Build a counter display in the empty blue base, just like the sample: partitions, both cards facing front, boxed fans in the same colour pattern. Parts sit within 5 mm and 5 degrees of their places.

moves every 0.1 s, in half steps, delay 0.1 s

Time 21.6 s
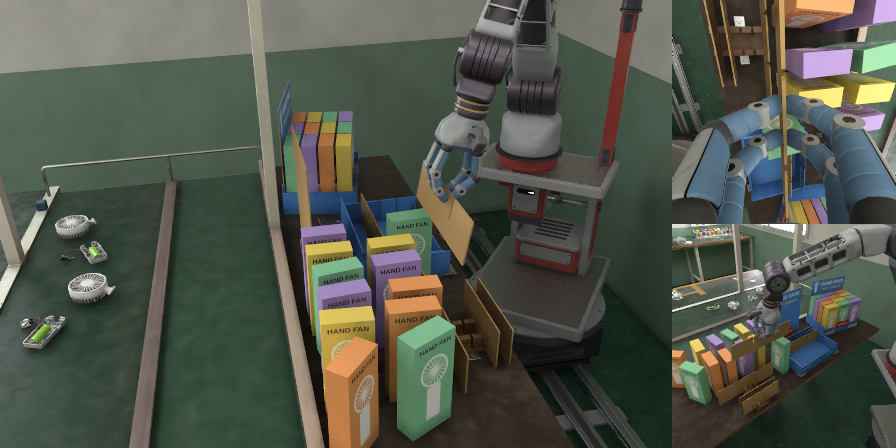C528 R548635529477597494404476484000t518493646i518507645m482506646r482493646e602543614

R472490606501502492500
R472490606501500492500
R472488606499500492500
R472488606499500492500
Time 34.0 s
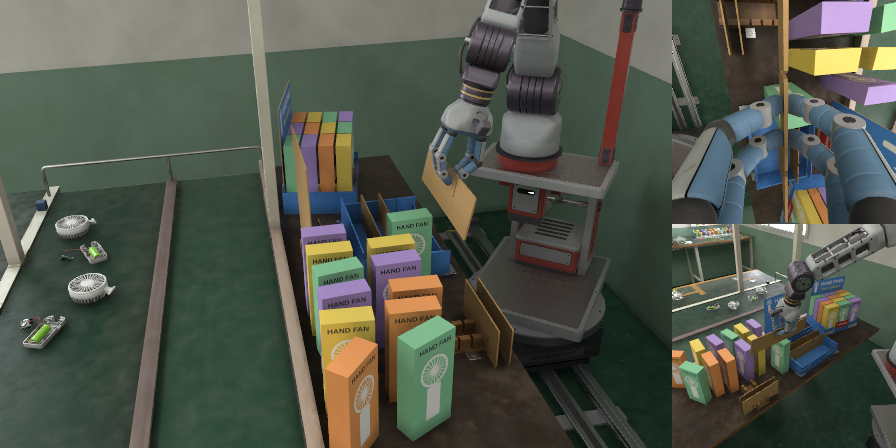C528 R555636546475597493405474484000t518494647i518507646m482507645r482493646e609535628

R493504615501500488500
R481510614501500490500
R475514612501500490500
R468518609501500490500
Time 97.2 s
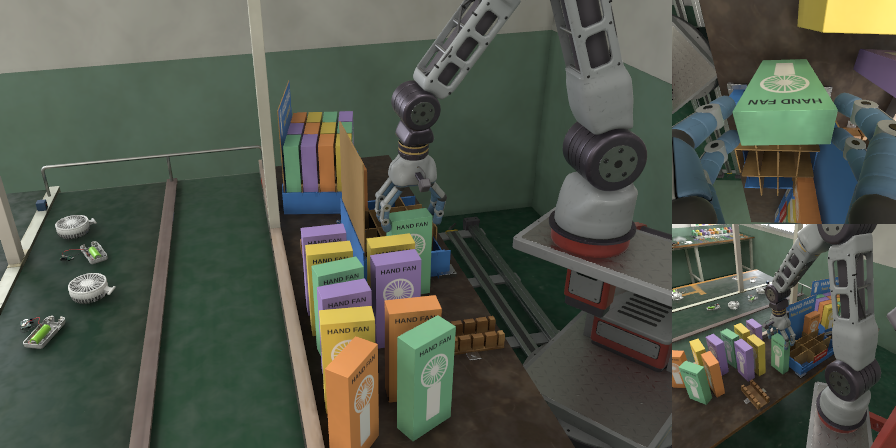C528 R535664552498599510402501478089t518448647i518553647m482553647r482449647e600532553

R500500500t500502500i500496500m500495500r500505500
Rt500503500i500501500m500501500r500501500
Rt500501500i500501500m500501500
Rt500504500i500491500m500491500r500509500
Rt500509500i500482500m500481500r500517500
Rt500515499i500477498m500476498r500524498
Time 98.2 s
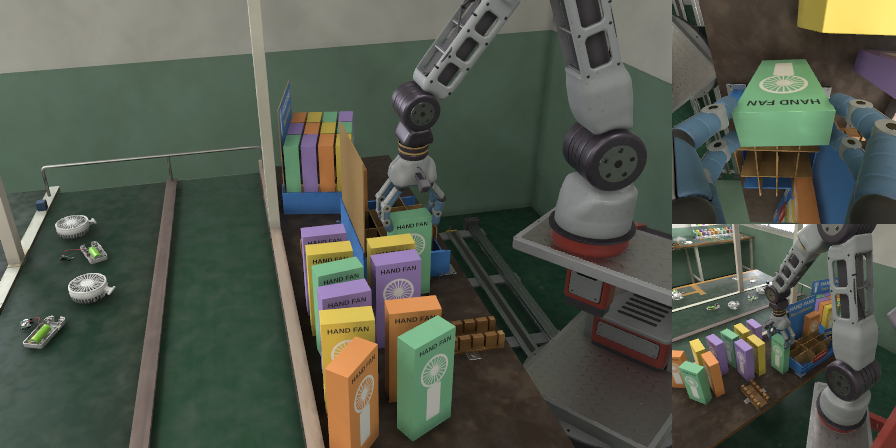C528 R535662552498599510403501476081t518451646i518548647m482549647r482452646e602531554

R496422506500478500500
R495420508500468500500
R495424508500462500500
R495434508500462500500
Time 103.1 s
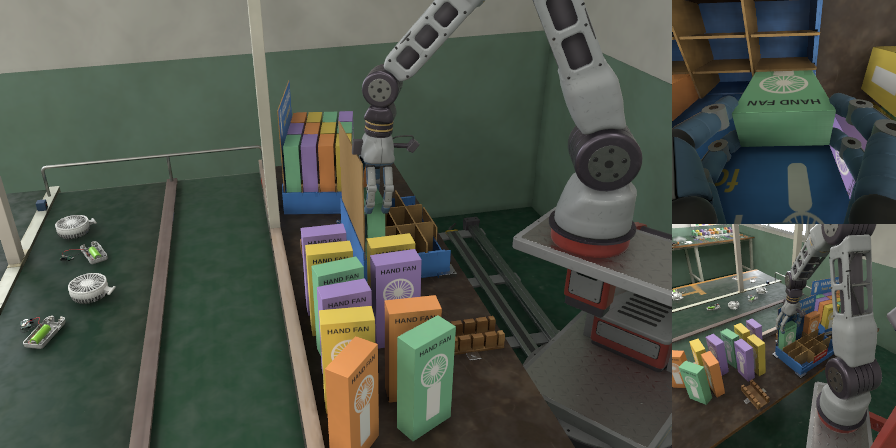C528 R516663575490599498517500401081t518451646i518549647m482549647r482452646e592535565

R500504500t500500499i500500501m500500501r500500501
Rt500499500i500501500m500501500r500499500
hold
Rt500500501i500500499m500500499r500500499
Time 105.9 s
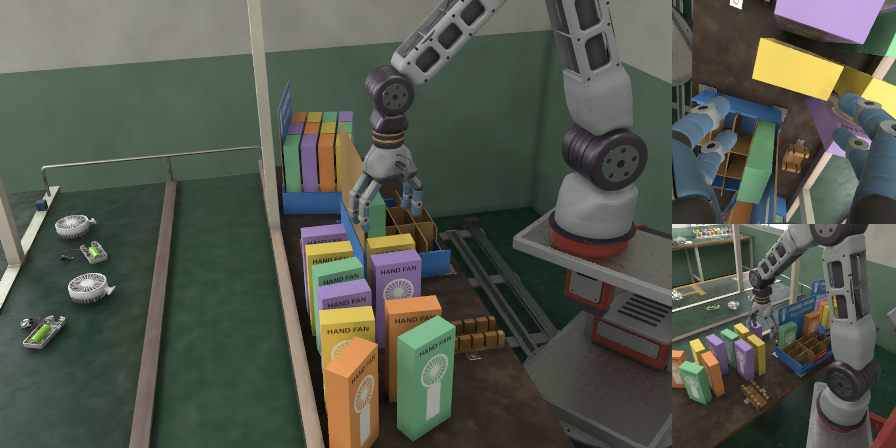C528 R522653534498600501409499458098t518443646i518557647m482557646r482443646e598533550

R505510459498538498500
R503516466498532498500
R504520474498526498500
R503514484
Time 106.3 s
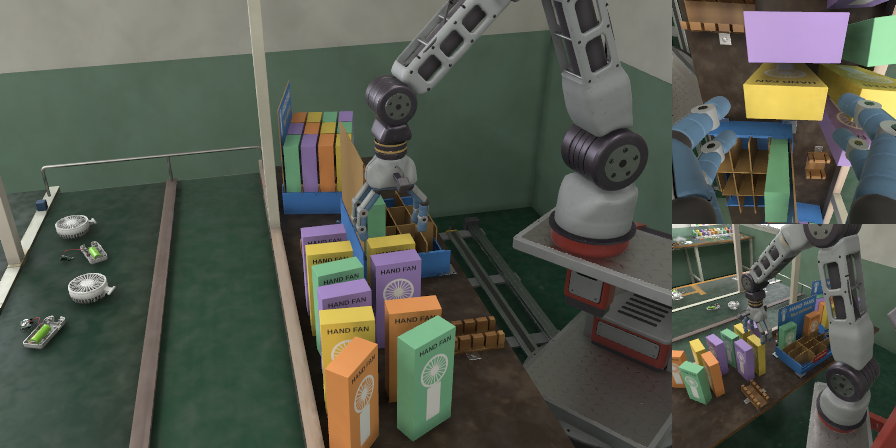C528 R523657527500600500402500481098t518443646i518557647m482557646r482443646e595534547

R502504494498504500500
hold
hold
R500528502t500501500i500498500m500498500r500502500
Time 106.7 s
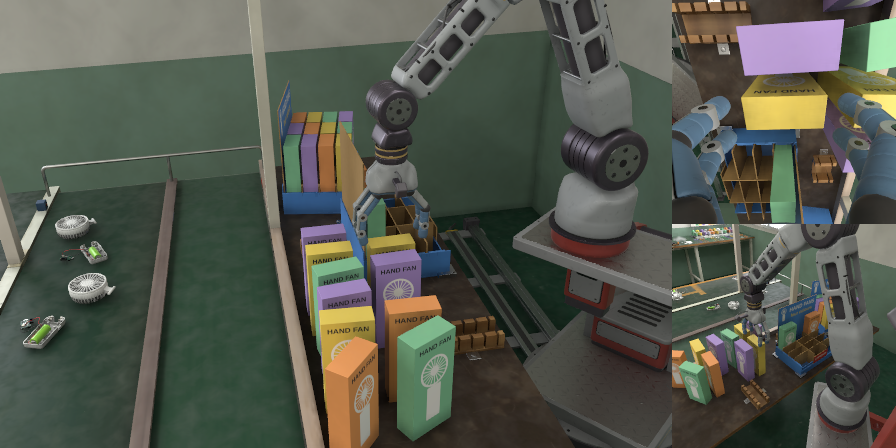C528 R523657526500600500401500483098t518443646i518557647m482557646r482443646e595534546

R498554500500500498500t500505500i500495500m500495500r500505500
R498552500i500495500m500495500r500505500
R500528500i500495500m500495500r500506500
R500510500t500502500i500495500m500494500r500506500
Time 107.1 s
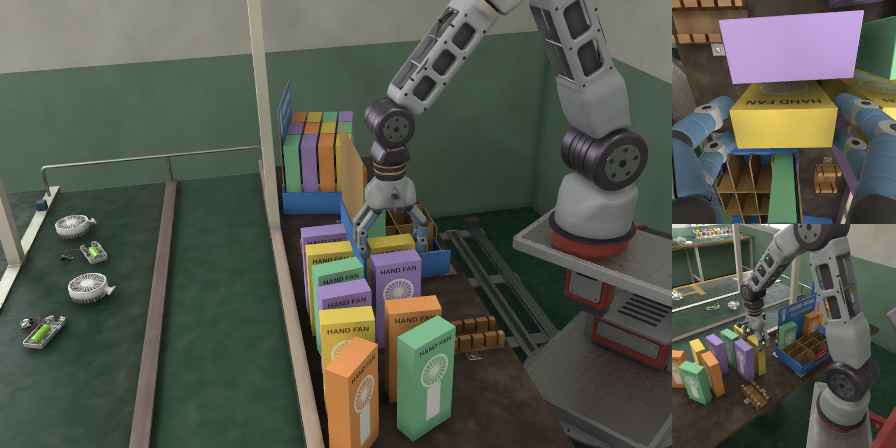C528 R523666526501600500401501483088t518448646i518552646m482552646r482448646e589537545

Ri500495500r500506500
R500500500t500502500i500499500m500499500r500501500
Rt500504500
Rt500501500i500496500m500496500r500504500
Rt500506500i500486500m500486500r500513500
Rt500512500i500478499m500478499r500522499
Rt500515500i500477499m500476499r500524499
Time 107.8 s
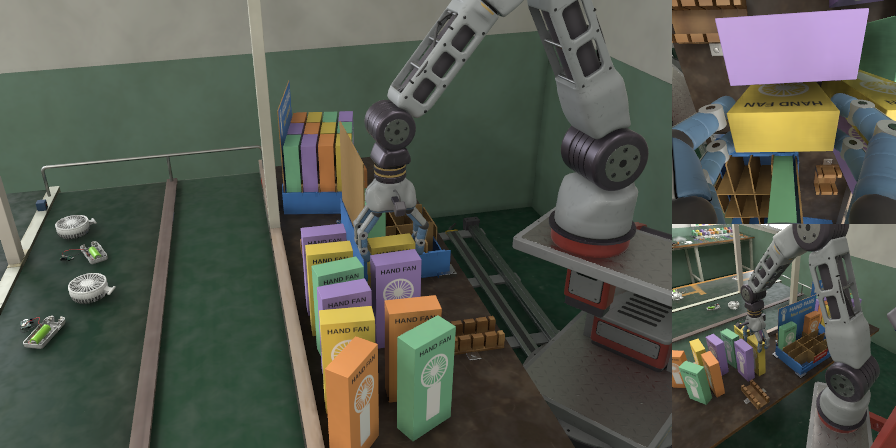C528 R523666526501600500401501483081t518451647i518548646m482548646r482451646e589537545

Rm500478499
R500496500r500524498
R502472506500498500500
R507444511500494500500
R514420529500486500500
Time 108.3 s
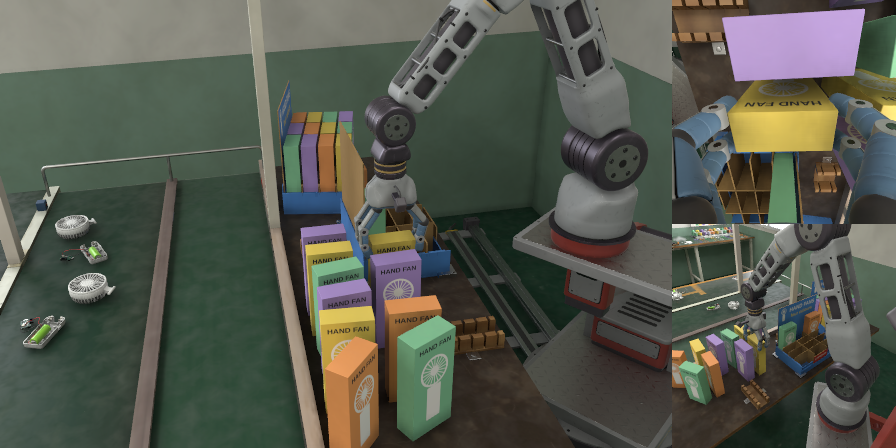C528 R524661527501600499402501481081t518451647i518548647m482548647r482451646e593535546

R524416548500478500500
R533422568500470500500
R538436575500466500500
R540446579500464500500
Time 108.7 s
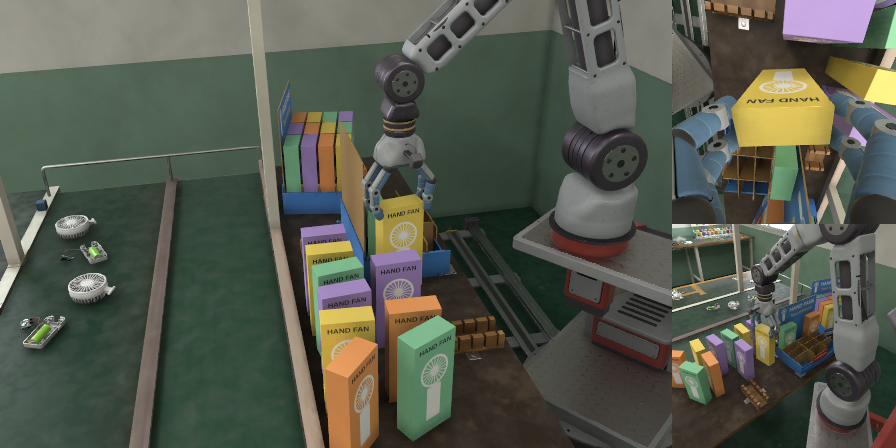C528 R530645540500600499407500462081t518451647i518548647m482548647r482451646e608530553

R540452581502462500500
R540454581502462500500
R541454583502462500500
R536454581502462500500
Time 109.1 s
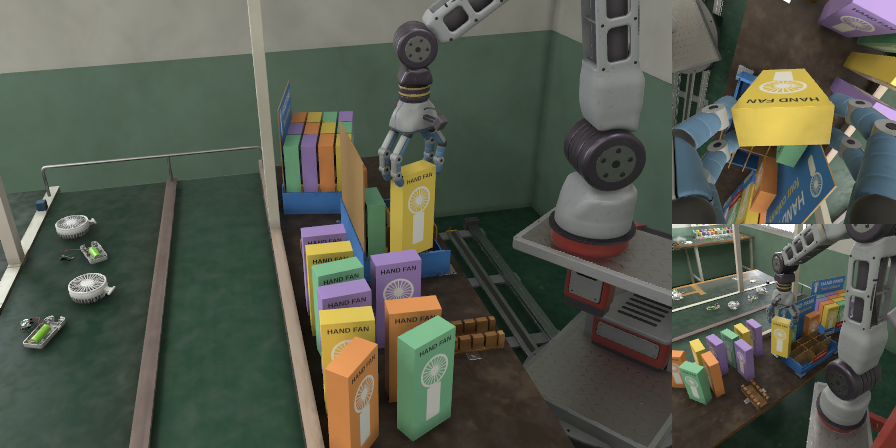C528 R538635557500600499421499438081t518451647i518548647m482548647r482451646e623527557

R530460582502462498500
R518468581502462498500
R508474582500462500500
R496482581500462500500
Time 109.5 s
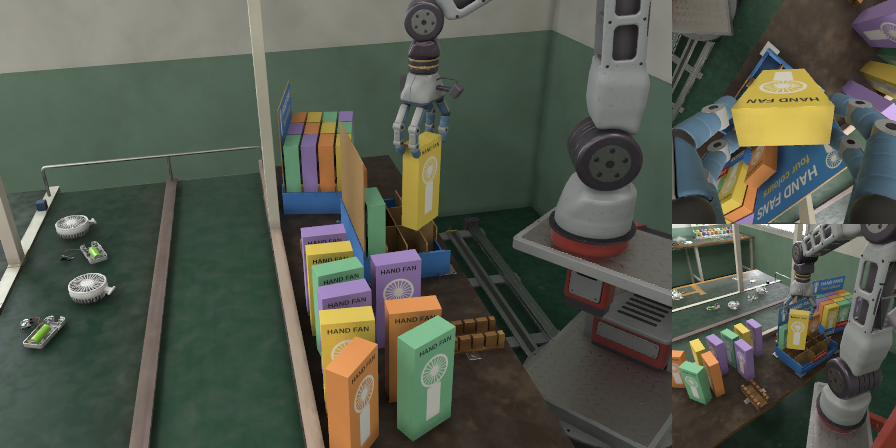C528 R543628574500600499441499419081t518451647i518548647m482548647r482451646e629527558

R488490581502462500500
R476498582502462500500
R468502581502462500500
R460508579502462500500
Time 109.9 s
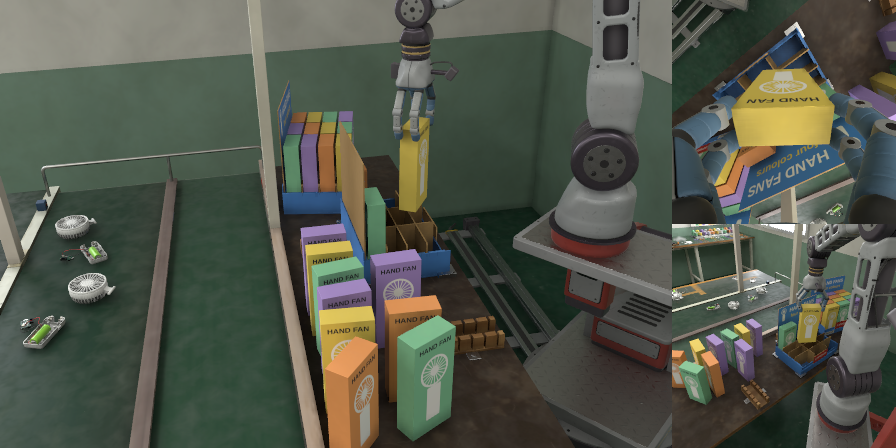C528 R538627591500600499466499406081t518451647i518548647m482548647r482451646e621527562

R458510580502462500500
R456512582500464500500
R456512582500464500500
R458514580502462502500
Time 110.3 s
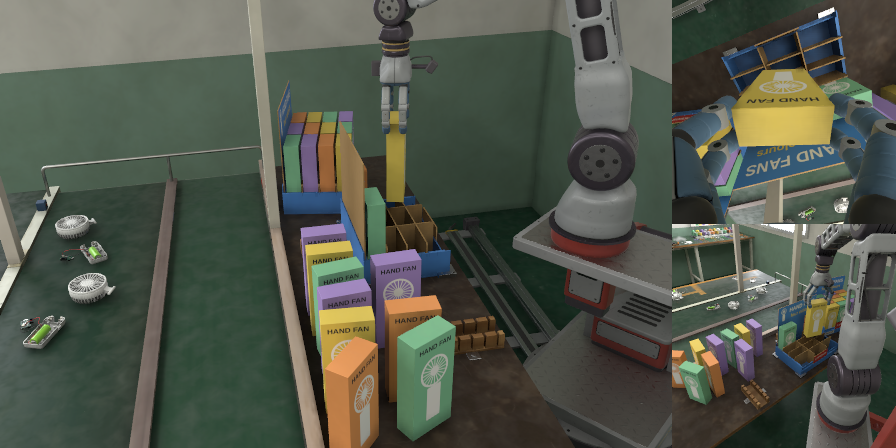C528 R529629608501600499492499400081t518451647i518548647m482548647r482451646e608530570

R460516577502462502500
R465520565502470500500
R472522550500478500500
R486514527500488502500
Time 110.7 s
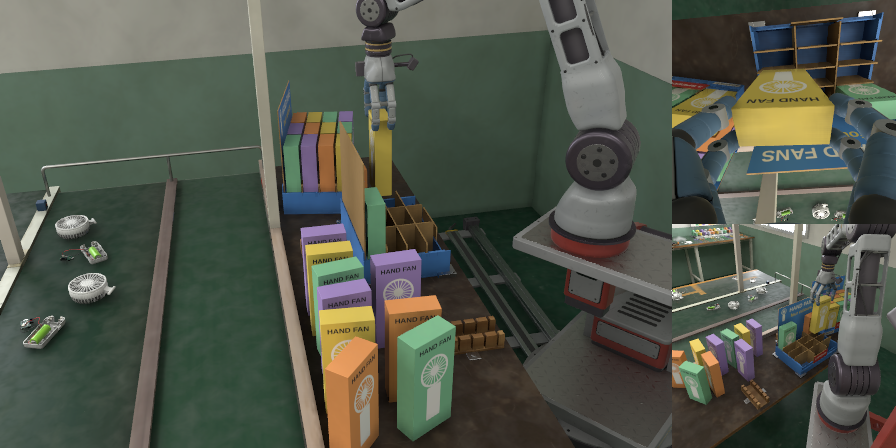C528 R522633622501600499515499401081t518451647i518548647m482548647r482451646e598535578

hold
hold
R500500500502500500500
hold
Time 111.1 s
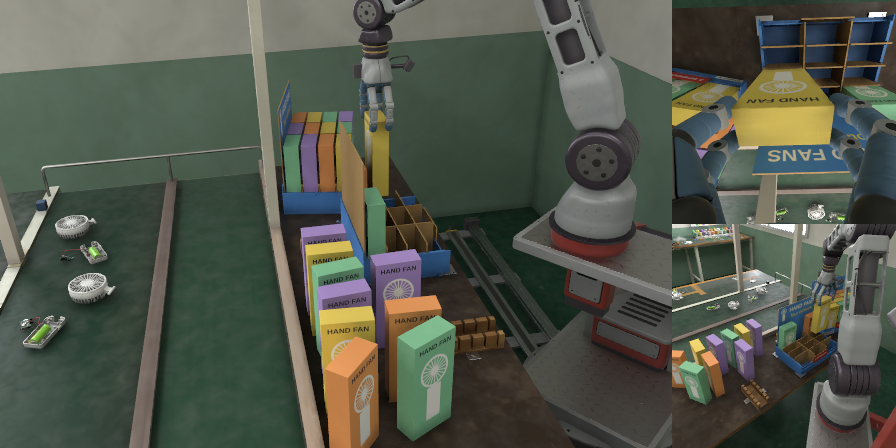C528 R521634623500600500516500401081t518451647i518548647m482548647r482451646e598535579

hold
R496500498
R490504499
R488510501
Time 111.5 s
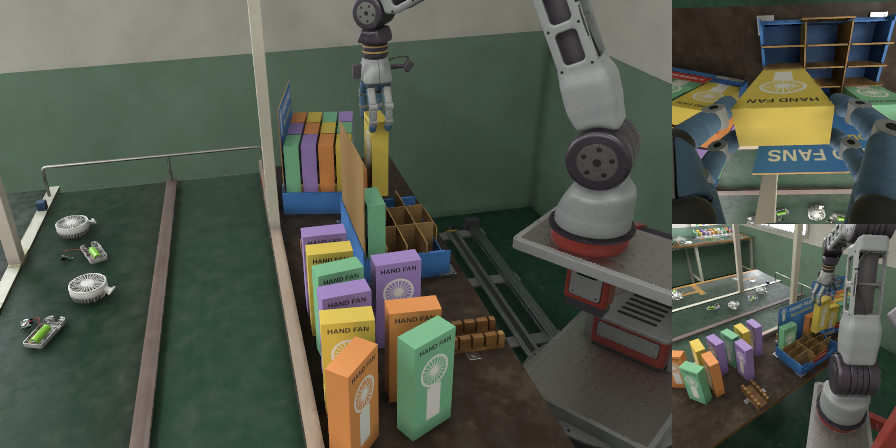C528 R521635623500600500516500401081t518451647i518548647m482548647r482451646e597535579

R492514501
R496520500
R498524500
R500528500
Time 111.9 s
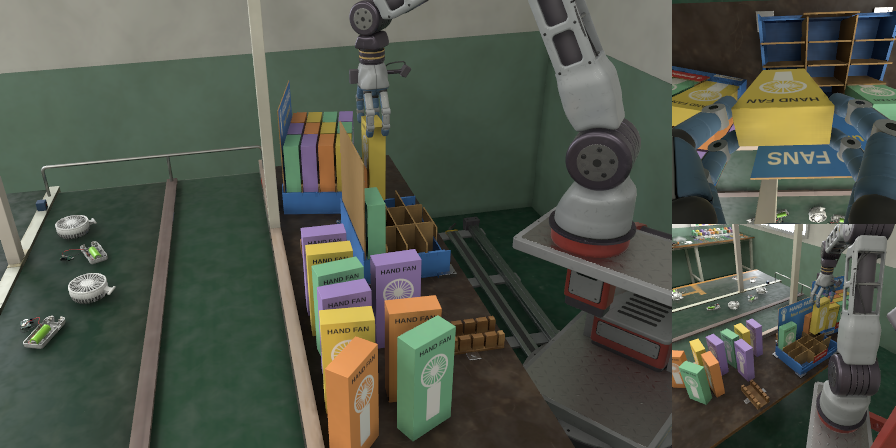C528 R519639623500600500516500401081t518451647i518548647m482548647r482451646e595536580

R502528498
R502526498
R500524496
R500526496
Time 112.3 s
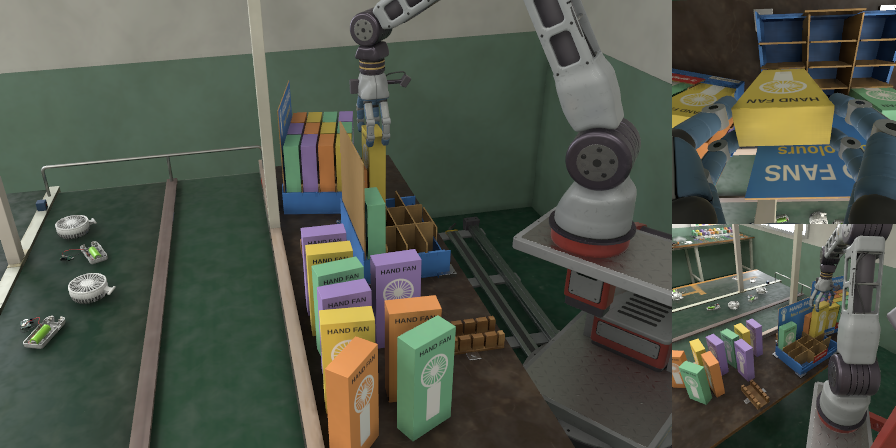C528 R520644623500600500516500401081t518451647i518548647m482548647r482451646e593537581

R500534496
R502550498
R500566500
R500568500
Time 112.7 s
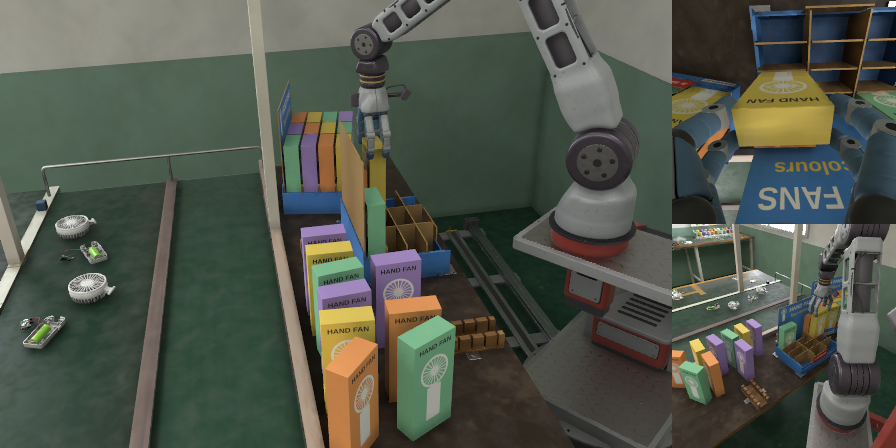C528 R520655622501600500516500401081t518451647i518548647m482548647r482451646e589540583

R500558502
R502534500
R500512500
hold
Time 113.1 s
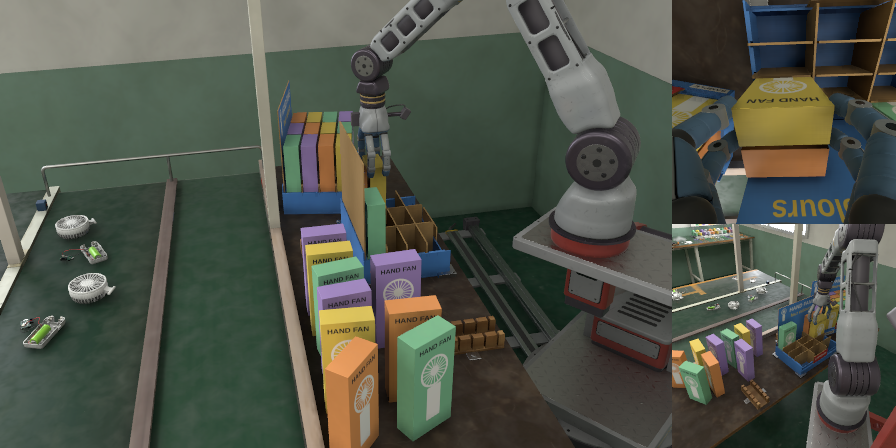C528 R520663622500600500516500401081t518451647i518548647m482548647r482451646e585542585

hold
R500502500t500507500i500489500m500489500r500512500
R500504500t500501500i500500501m500500501r500500501
Rt500499500i500501500m500501500r500499500
hold
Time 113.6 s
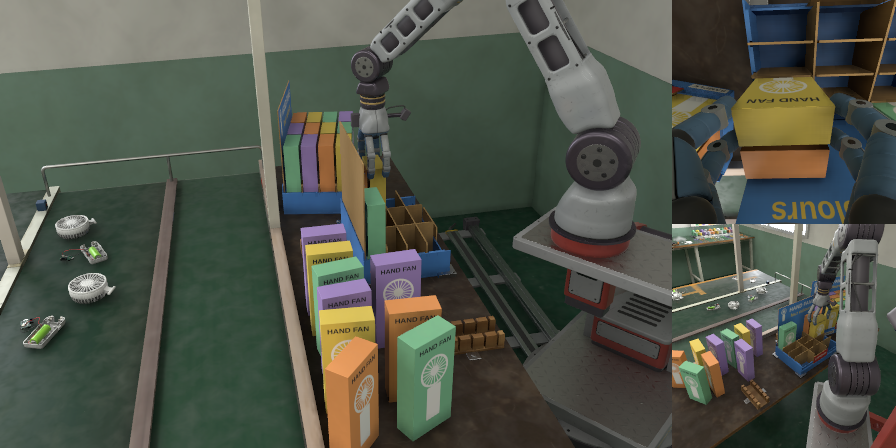C528 R520663622500600500516500401086t518448647i518550647m482551647r482449646e585542585

Rt500499500i500500499m500500499r500500499
Rr500499500
Rt500496500i500504500m500504500r500496500
R500496500t500493499i500508500m500507500r500493500
R500470498t500495500r500495500
R504440494500502500500t500498500i500503500m500503500r500498500
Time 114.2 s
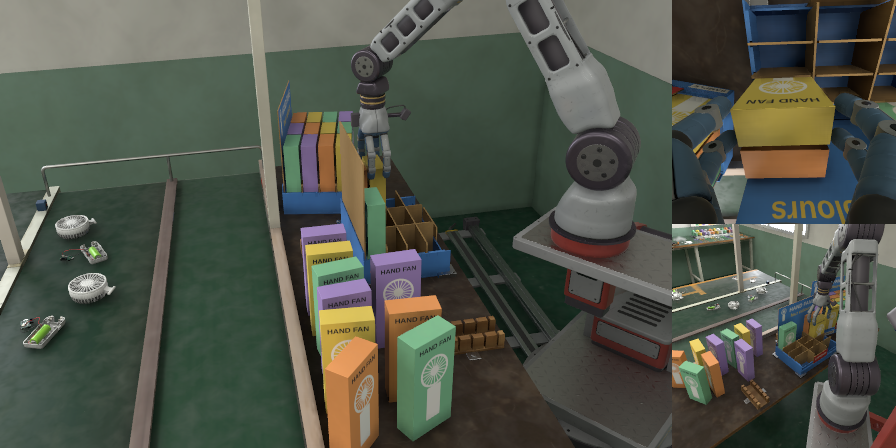C528 R520661622500600500516500401099t518442646i518557646m482556646r482443646e586542584

R512420473500512500500t500501500
R520422448500522500500t500501500
R530446425500530500500
R535474413498536498500
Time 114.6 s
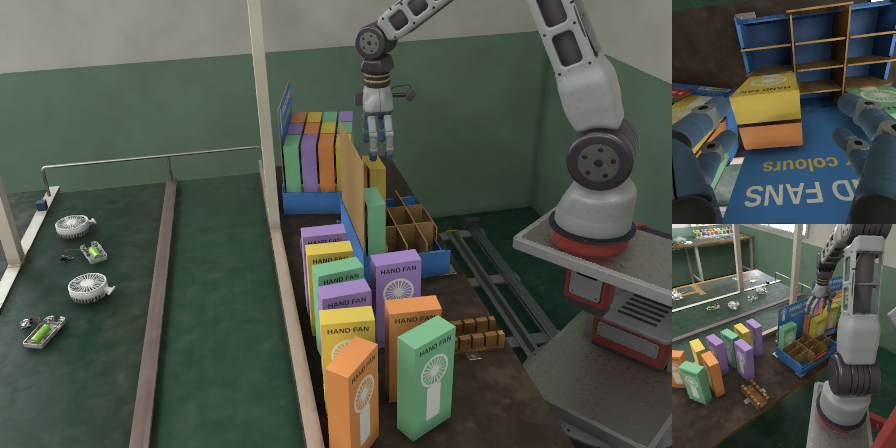C528 R524647613500600501503501400098t518443646i518557646m482557646r482443646e597535576

R539494407498538498500
R539504407498538500500
R539508407500538500500
R537508407500538500500
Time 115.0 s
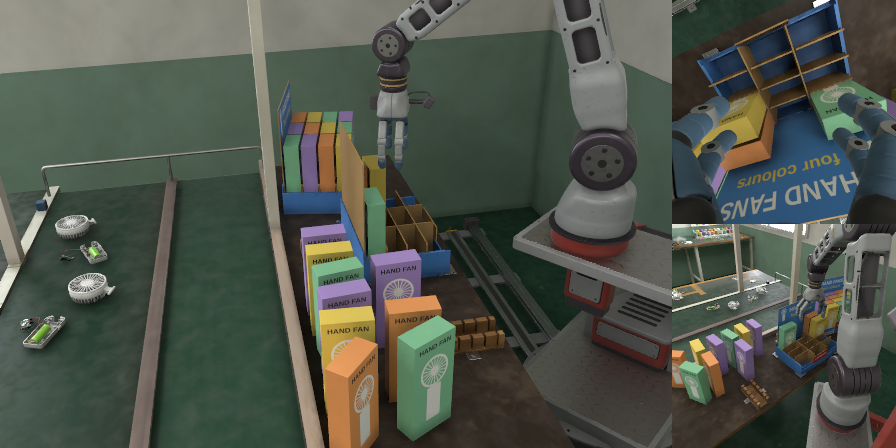C528 R532646593500600500475500403098t518443646i518557646m482557646r482443646e606530567

R533508409498538500500
R523508414498540500500
R508508417498540498500
R492506422498538500500
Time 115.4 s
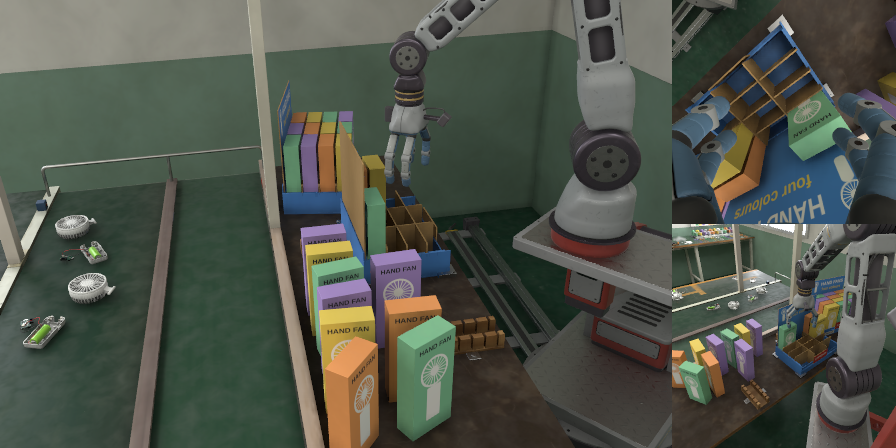C528 R537648575500600500449500414098t518443646i518557646m482557646r482443646e612529561

R476508430498538500500
R461508435500538500500
R441510442500540500500
R426508448498540500500
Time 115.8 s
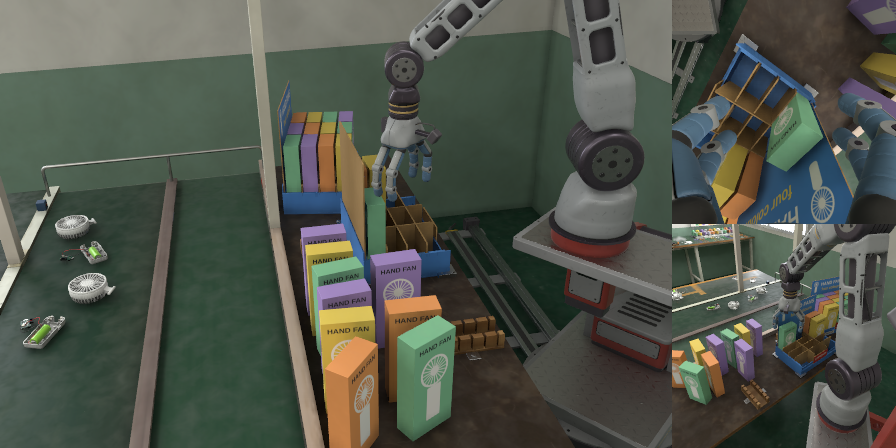C528 R529650561500600501427501432098t518443646i518557646m482557646r482443646e606530558

R416508450498538500500
R412508453498538500500
R410508453500538500500
R410510453500538502500
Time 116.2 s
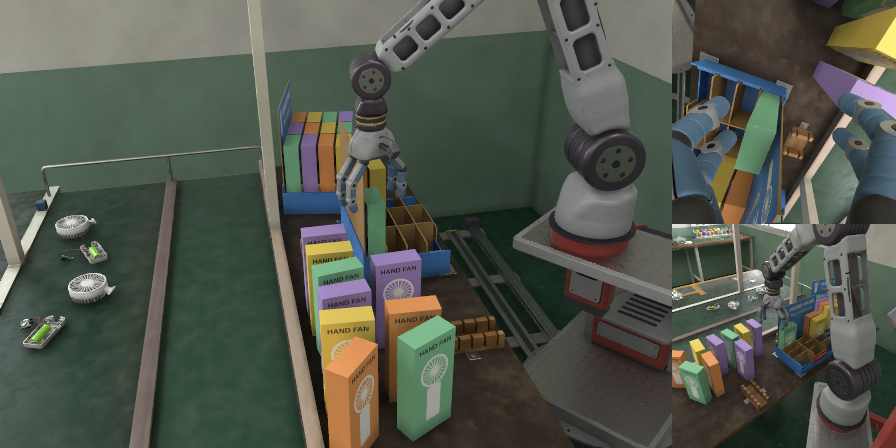C528 R511651550501600500411501455098t518443646i518557646m482557646r482443646e590536555

R410512451500538502500
R414516455498538502500
R429524461498532502500
R448526472500522502500
